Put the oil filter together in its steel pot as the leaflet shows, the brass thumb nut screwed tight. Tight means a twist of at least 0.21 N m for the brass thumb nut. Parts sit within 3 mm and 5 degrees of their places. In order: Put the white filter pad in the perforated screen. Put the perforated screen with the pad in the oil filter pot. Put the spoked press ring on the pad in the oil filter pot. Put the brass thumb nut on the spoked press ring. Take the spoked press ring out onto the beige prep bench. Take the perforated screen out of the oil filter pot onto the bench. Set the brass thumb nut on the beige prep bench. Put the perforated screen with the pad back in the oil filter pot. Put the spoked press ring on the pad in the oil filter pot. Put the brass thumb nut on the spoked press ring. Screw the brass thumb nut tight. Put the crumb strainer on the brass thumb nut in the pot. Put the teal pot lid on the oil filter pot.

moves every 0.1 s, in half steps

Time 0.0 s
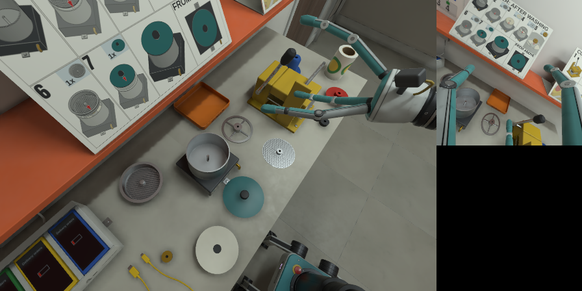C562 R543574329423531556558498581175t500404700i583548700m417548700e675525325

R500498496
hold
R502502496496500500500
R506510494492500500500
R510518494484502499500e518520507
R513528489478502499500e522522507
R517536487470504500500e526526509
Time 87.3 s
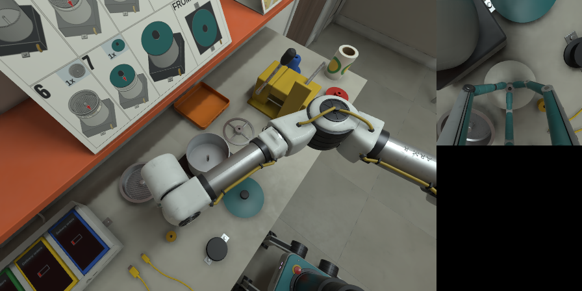C562 R481676286500600500475500403016t500486699i514508699m488507699e568594314

R502460496i487493495
R500430498t500511497i486492495m513492495e496462502
R500406498t500511496i485491494m514491494e500450504
R500384498t500512496i483490493m516490493e496440500
R502372500500502500500t500513496e502438502
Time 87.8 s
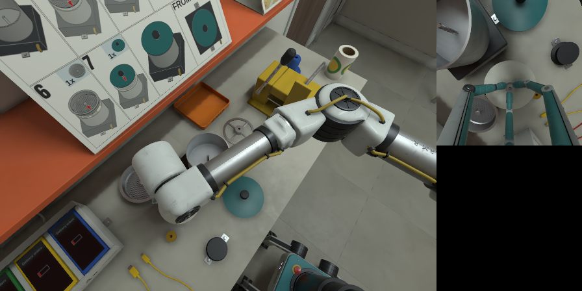C562 R480659286500600500475500403016t500487699i513508699m488507699e568586315

R508368508500510500500m517490493e504436504
R515376519500522500500e510438509
R519400529500534500500
R524428537500542498500
R524454539500546498500
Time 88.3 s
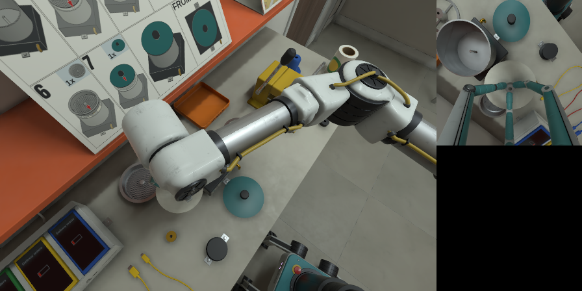C562 R484638291500600500457500410016t500487699i513508699m488508699e571574318

R524470543500546498500
R526480541500546500500
R526486543500548500500
R526490541500548500500
R526494541500548500500e529492527
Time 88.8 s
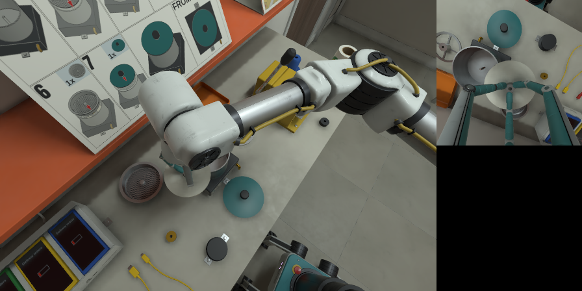C562 R489634300500600500428500430016t500487699i513508699m488508699e577572324

R526496541500546500500e525496525
R526496543500546500500e527494525
R526498541500546500500
R524496541500548500500
R526496541500548500500
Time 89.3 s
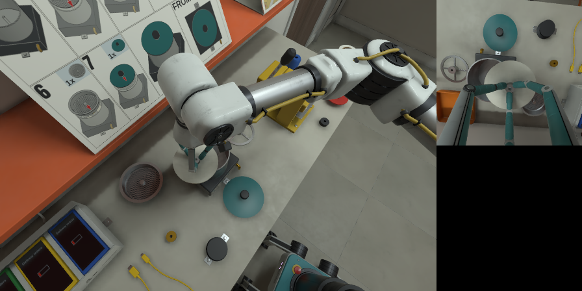C562 R494634310500600500409500459016t500487699i513508699m488508699e584571330

R526496541500548500500
R526498541500546500500
R524498541500546500500
R524502541502546498500
R524508537502542498500
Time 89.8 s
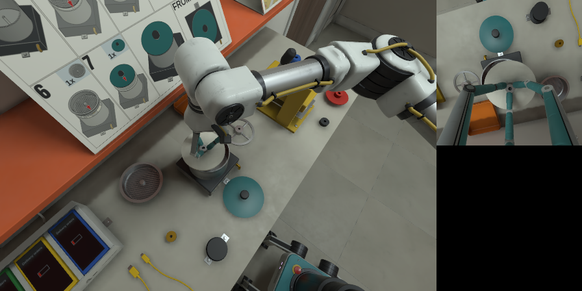C562 R500635319500600500400500493016t500487699i513508699m488508699e590572334

R517520525502530500500
R511528513500518500500t500512496i482490493e512512509
R504524502
R502514500
hold
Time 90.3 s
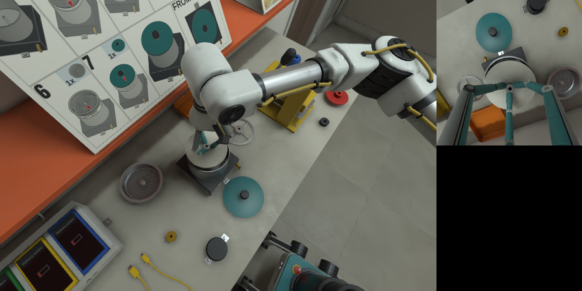C562 R501640322500600500400501504016t500487699i513508699m488507699e592574336

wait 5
R500494496
hold
hold
R506496492
R509498488
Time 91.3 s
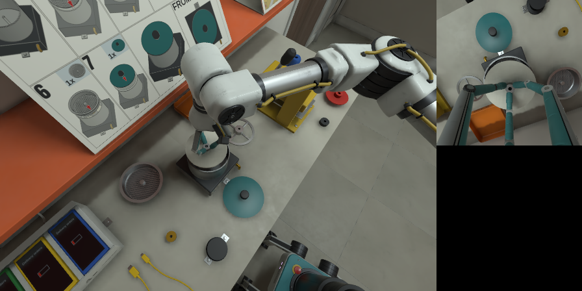C562 R501640322500600500400500503016t500487699i513508699m488507699e592574336

hold
R506500492
R502502496
R500506496
R500508496
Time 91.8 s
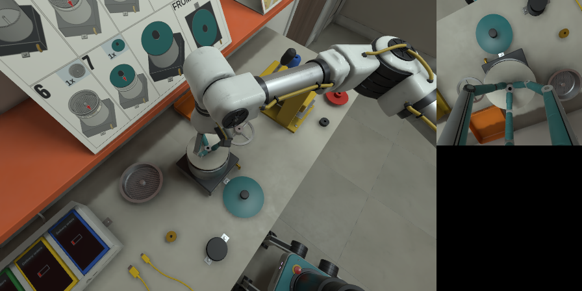C562 R502641321500600500400500503016t500487699i513508699m488507699e593574337

R500512496
R502518496
R502526498
R502532498
R502536498m519491492
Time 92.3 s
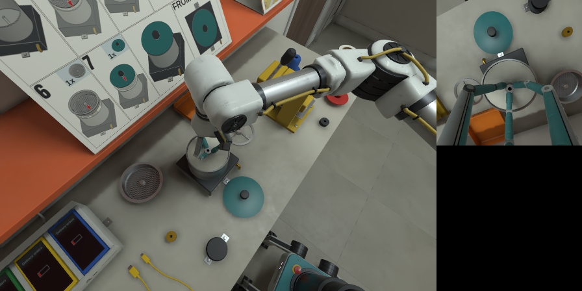C562 R502646321500600500400500503016t500487699i513508699m488507699e593577337

R500532496
R502528496
R502530498
R502534498
R502538498e498516500
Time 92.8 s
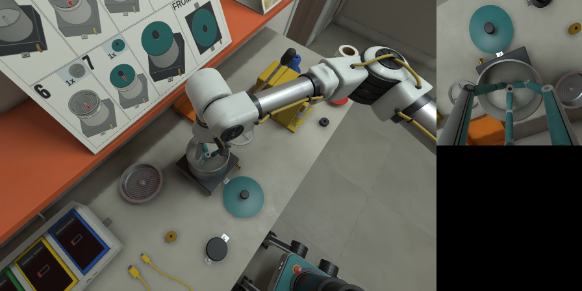C562 R502653321500600500400501503016t500487699i513508699m488508699e593581337

R500538496
R500530496
R502522496
R500512498
hold
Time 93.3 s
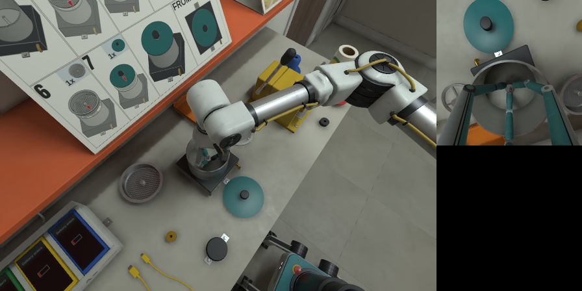C562 R502660321500600500400500503016t500487699i513508699m488508699e593583337

hold
R502498496t500512496m517489492
hold
hold
hold
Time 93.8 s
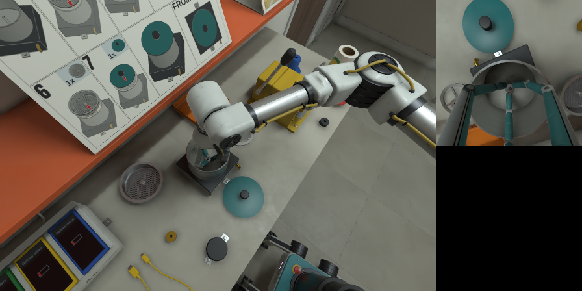C562 R502661321500600500400500503016t500487699i513508699m488507699e593584337

Rt500509497i487493495m514493495
Rt500503499i495498498m505498498
Rt500499500i501500500m499500500
Rt500499500i501500500m499500500
Rt500498500i501501500m499500500
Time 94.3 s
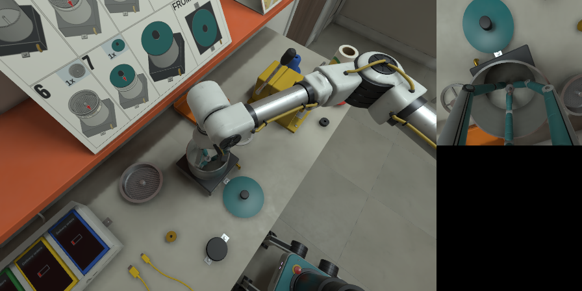C562 R502661321500600500400500503019t500485699i515509699m486508699e593584337

Rt500498500i502501500m499501500
Rt500496500i503502500m497502500
Rt500497500i502501500
Rt500497500
hold
Ri501500500
R500496498
R500492498
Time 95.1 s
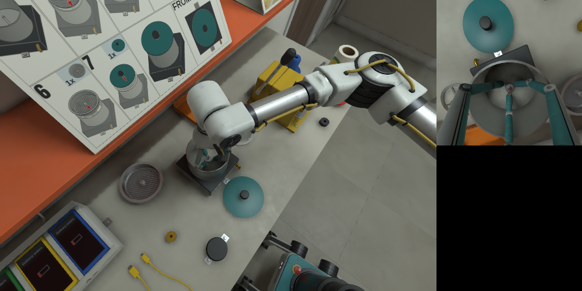C562 R502660321500600500400500503028t500480699i518510699m483510699e593584337

R502476498
R502456498
R502432498
R502414498
R512408501500504500500e510456503
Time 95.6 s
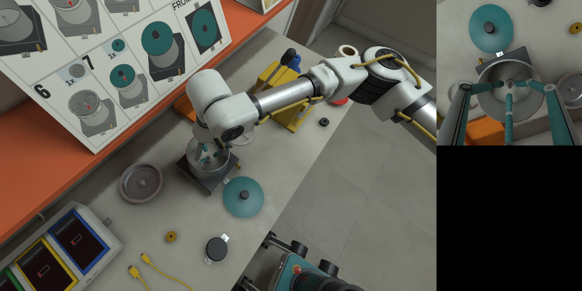C562 R502651321500600500400500503028t500480699i518510699m483510699e593580337

R530416508500510500500
R563444521500522500500
R594474533500532500500t500499500m499501500
R611500548500538500500
R609510561500542500500t500497500i502501500m497502500e606510545
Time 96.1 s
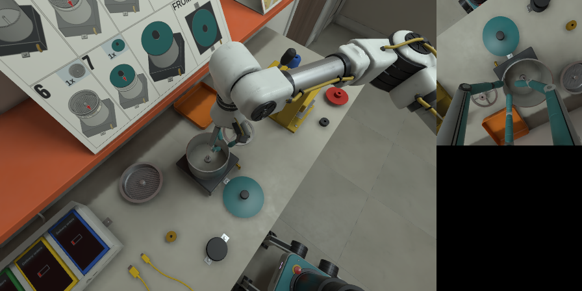C562 R516641326500600500402499520029t500479699i518510699m482511699e606575344

R592518577500542498500i503502500e598512535
R571520593500542498500t500498500m498501500e575510524
R547524602500540498500t500497500i503502500m497501500e553510515
R529526603500538498500t500497500
R517538597500534500500t500496500i503502500m496502500
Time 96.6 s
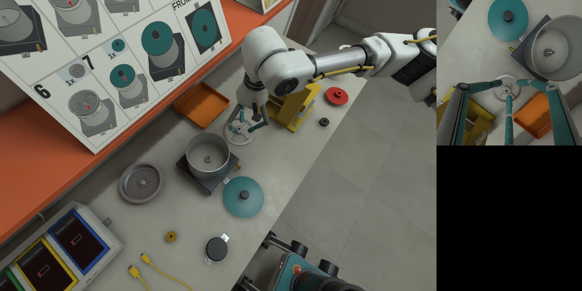C562 R531646346500600500412500548039t500474699i522513699m478513700e622577349

R513552589502528500500
R509574564502520500500
R506584538502512500500i501500500
R503580514
R500562504
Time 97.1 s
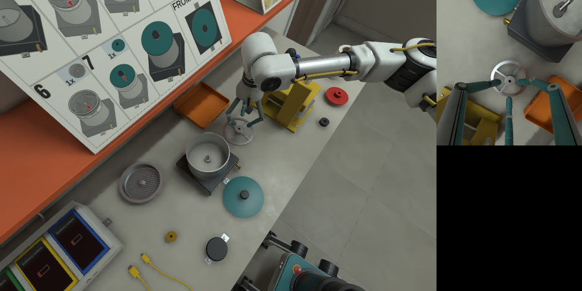C562 R532661359501600500420501560044t500472699i525514700m475514700e624583350

R500536498
R500518496
hold
hold
hold
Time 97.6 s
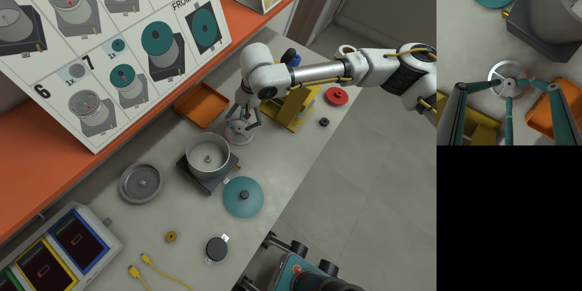C562 R532666359500600500420500560044t500472699i525514700m475514700e624586350

R502510498
R500522498
R500532500e496510498
R500532498
R500528498
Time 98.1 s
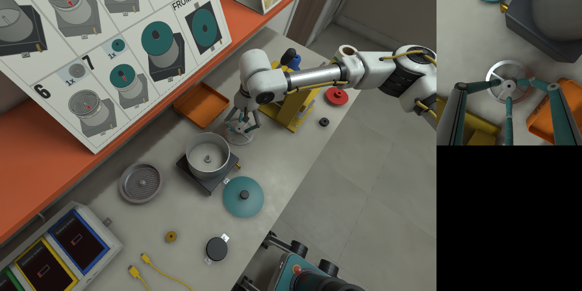C562 R532671360500600500420500560044t500472699i525514700m475514700e623587349

R502526496
R500518498
R500510498
hold
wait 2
Rt500505500i496498500m505498500
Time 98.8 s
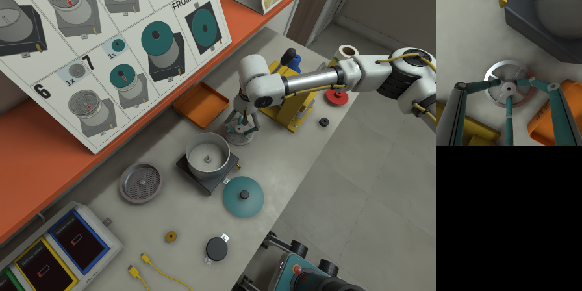C562 R532675360500600500420500560044t500472699i525514700m475514700e623589349

hold
Rt500505500i496498500m505498500
Rt500505500i496498500m504497500
Rt500505500i496498500m504497500
Rt500499500i496498500m504497500
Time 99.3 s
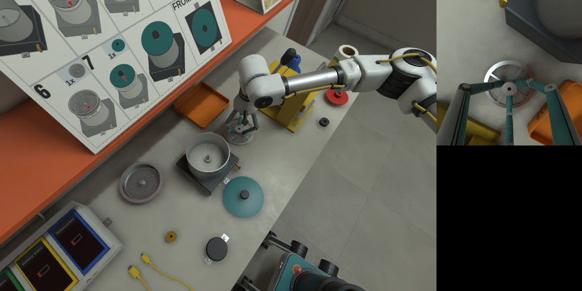C562 R532675360500600500420500560030t500478700i518511700m482511700e623589349

Rt500501500i499499500m502499500
Rt500507498i493496497m508496497
Rt500513496i486492495m514492494
Rt500515495i482490493m518489493
R500488496t500512497i485491495m515491495
R500472496t500509498i487493496m512493496
R502446496
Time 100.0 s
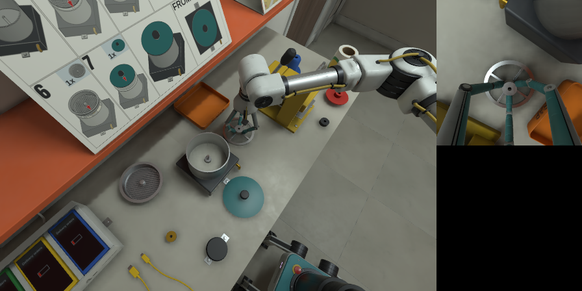C562 R532674360500600500420500560027t500480699i518510699m483510699e623588349

R502422498
R502400498t500511497i486492495m514493495
R500382496t500512496i484491494m516492494e498452500
R491374486t500513496i482489494m518491494
R481374471i482489493
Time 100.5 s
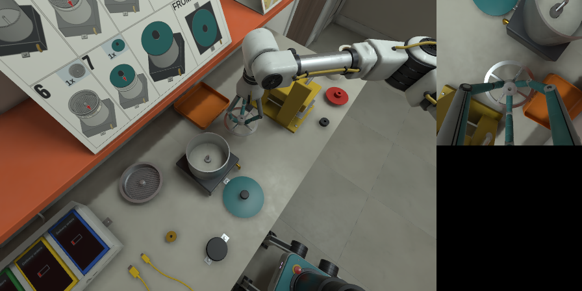C562 R532654359500600500420500560027t500481699i518511699m483510699e624580350

R461392448
R444416425
R431442407e427472476
R423462400e418478470
R421472396e418480466
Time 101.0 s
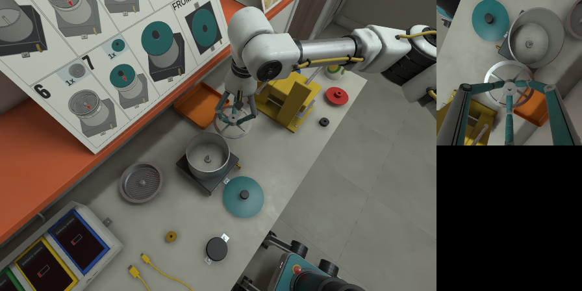C562 R520637345500600500420500560027t500481699i518511699m483510699e612573346

R421478394
R423482398
R429488405i481490493
R446502425
R468518454
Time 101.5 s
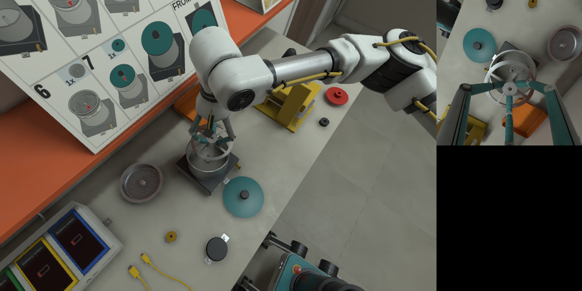C562 R504635325501600500420500560027t500481699i518511699m483510699e595571337

R487524479
R498518494
R502508498
hold
hold
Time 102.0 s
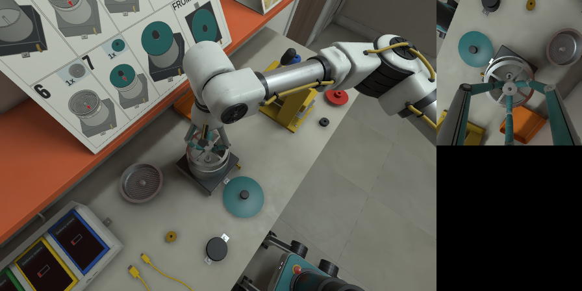C562 R502639323500600500420500560027t500481699i517511699m483510699e593573337

Rm518492493
R500496496
hold
R502496494500500502500
R501496490i482491493
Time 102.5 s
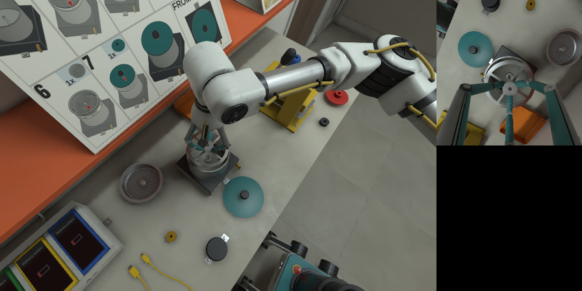C562 R502639322500600500420500560027t500481699i518511699m483511699e593573337

R503498488
R501498490498500502500
R502500492e502500502
R502502496e504496502
R502506498
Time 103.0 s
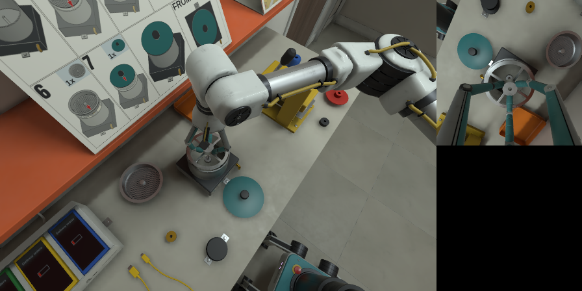C562 R502640321499600499420500560027t500481699i518511699m483511699e594573337

R502508498
R502518498
R502526498
R500534498
R500538496
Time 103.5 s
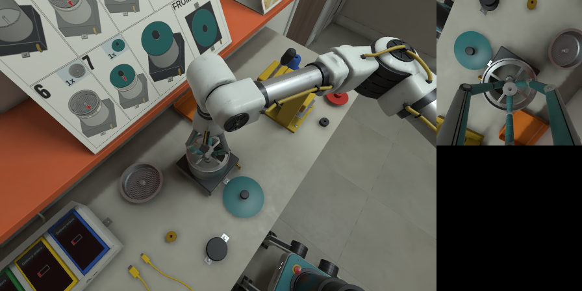C562 R502645321499600499420500560027t500481699i518511699m483511699e594575338

R502540496
R502536496
R502534498
R502538498
R502538498i481491493
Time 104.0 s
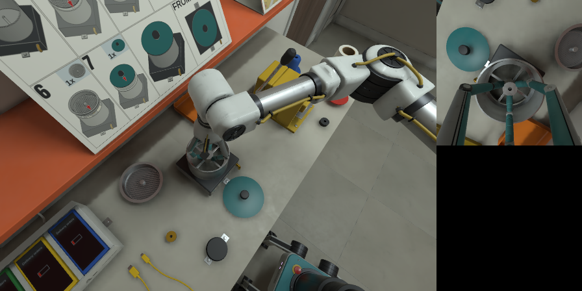C562 R502654321499600499420500560027t500481699i518511699m483511699e594580338

R500532496
R502522496m519493493
hold
R502502498
Rm518492494
hold
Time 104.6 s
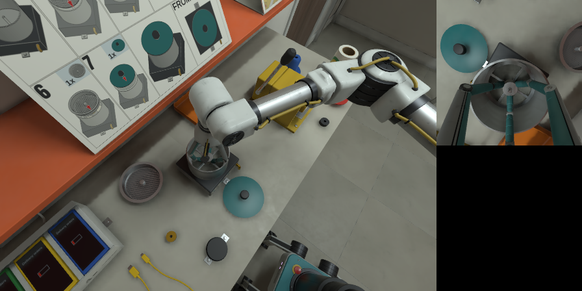C562 R502659321499600499420500560028t500481699i518511699m483511699e594583338

hold
R500498498t500506498i490495497m509496497
Rt500501500i500500501m501500500
R500496496t500499500i501501500m499501500
Rt500499500i501501500m499501500
Rt500498500i501501499m498501500
Rt500497500i502501500m498501500
Rt500495500i504502500m496502500
Rt500495500i503501500m496501500
hold
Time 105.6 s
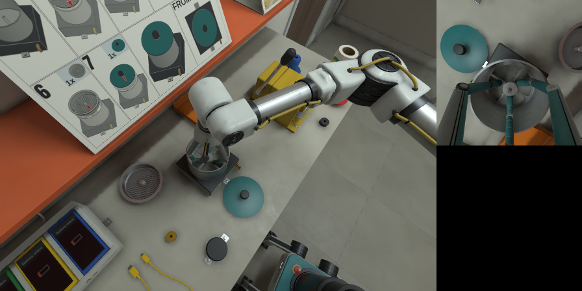C562 R502659321499600499420500560040t500474699i523514700m478514700e594583338

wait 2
R502496498
R502486498
R502468498
R500444498e498472498
R500422498e496460496
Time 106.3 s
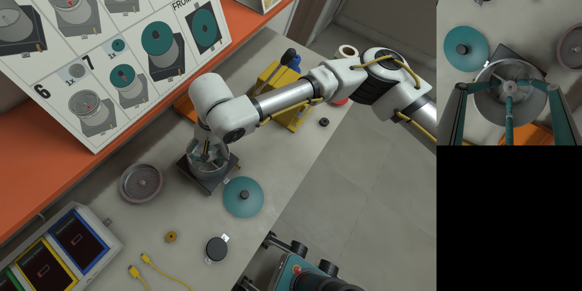C562 R502655321499600499420500560041t500473699i523514699m477514700e594581338

R499414486502496500500
R500418468502486500500
R499442444500474500500
R498468424500464500500
R495492410500460498500
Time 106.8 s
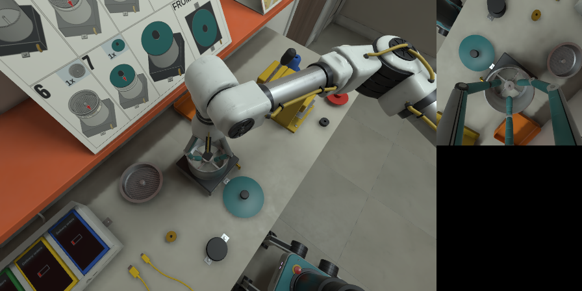C562 R502641314498600499414499550041t500473699i523514699m477514700e592574336

R495502402500456498500
R495504402500456498500e469500478
R493506404500454500500
R489506410500456500500
R484508413500454500500
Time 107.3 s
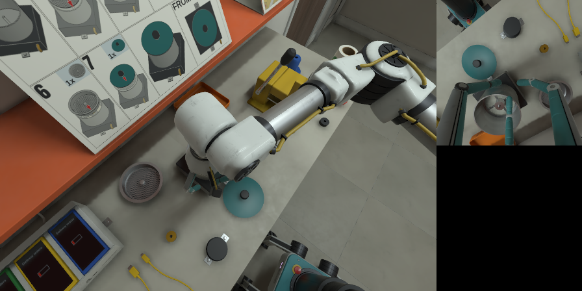C562 R500642294499600499402500520041t500473699i523514699m477514700e585574331

R478508419500456500500
R472510423500456500500
R466510428500456500500
R460512430500454500500e449506450
R455512436500454500500
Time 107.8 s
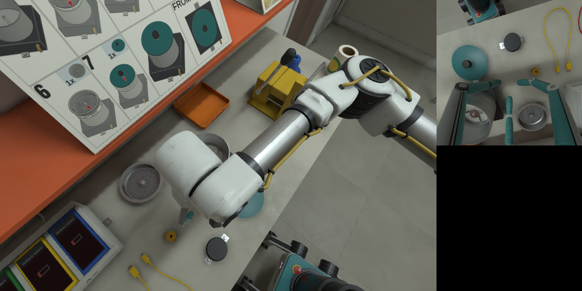C562 R494644279500600499401500486041t500473699i523514699m477514700e575576322

R451514440502454502500
R447516445500456502500
R443520447500456502500
R441528449500456500500t500499500i501500500m499500500
R441540449502456500500
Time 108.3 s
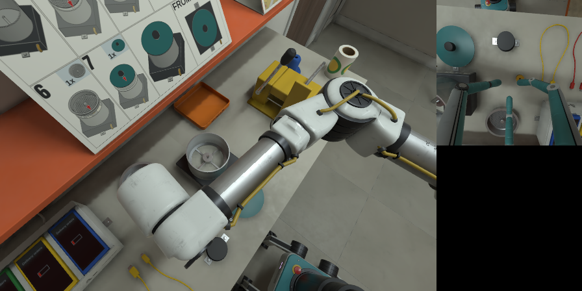C562 R482648267500600499411500455042t500473699i523514699m477514700e564578310

R452558454502462500500
R466576468502474502500e474538455
R483582481500486502500
R492572492
R498550496500498502500
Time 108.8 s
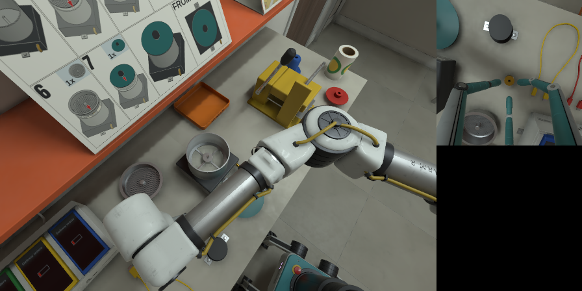C562 R475663261501600500421500439043t500472699i524514699m476514700e558586300

R502528498
R502512498
hold
hold
hold
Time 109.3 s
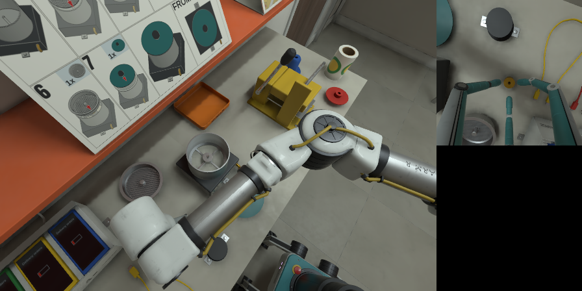C562 R475667261500600500421500439043t500472699i524514699m476514700e558588300

R502510498
R502522498
R502532498
R500532498
R502530498
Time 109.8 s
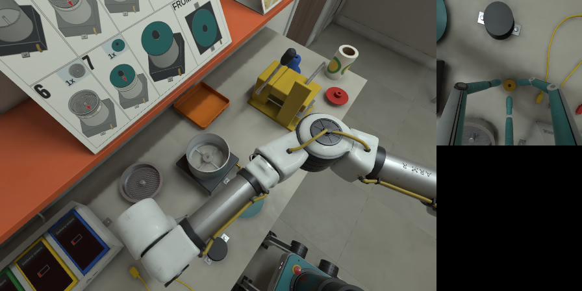C562 R475673261500600500421500439043t500472699i524514699m476514700e558591300

R500528498
R500518498
R500510496
R502502496
hold
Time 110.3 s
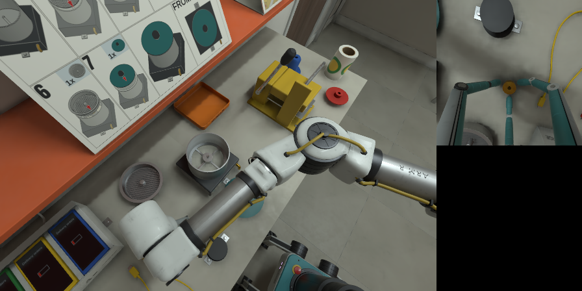C562 R475676261500600500421500439043t500472699i524514699m476514700e558593300

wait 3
Rt500502500i498499500m503499500
Rt500504500i496498500m505497500
Rt500504500
Rt500504500i496497500m504497500
Rt500504500i496497500m504497500
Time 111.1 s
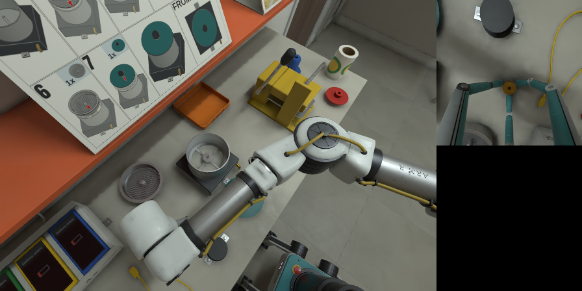C562 R475676261500600500421500439033t500477699i520512699m481511700e558593300

Rt500504500i496498500m505498500
Rt500504500i499500500m505498500
Rt500504499i493496498m507497498
Rt500511496i483490494m516491493
Rt500518493i474485489m525485489
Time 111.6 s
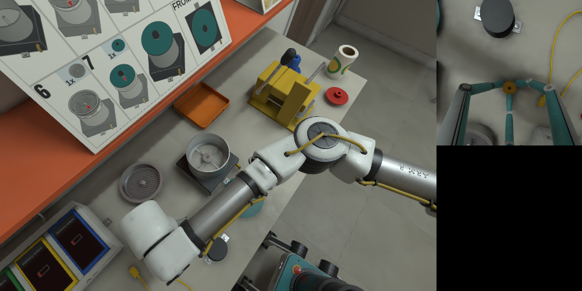C562 R475676261500600500421500439027t500480699i518510700m484509700e558593300

R502496498t500519493i473485488m525485488
R502480498m524485489
R502460500500498500500e498476502
R504438506500494500500e503464510
R509426518500488500500e509458520
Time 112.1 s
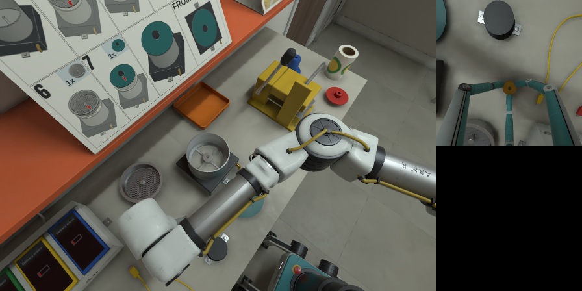C562 R475671262500600500422500438025t500481698i517510699m485509699e559590301

R518428539500476500500
R527438559500464500500
R534452570500456500500
R536458574500452500500
R536460574500452498500
